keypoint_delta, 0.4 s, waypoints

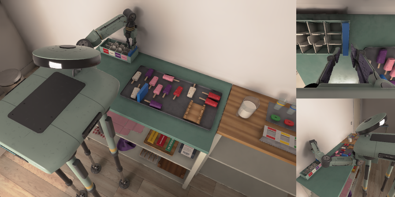R -111 992 1259, 0 100 -1, 89 0 -45, 31. Base. Camera 1124, 1 79 61, 100 -2 0

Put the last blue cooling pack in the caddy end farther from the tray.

R499500499502500502502500502 B499499506
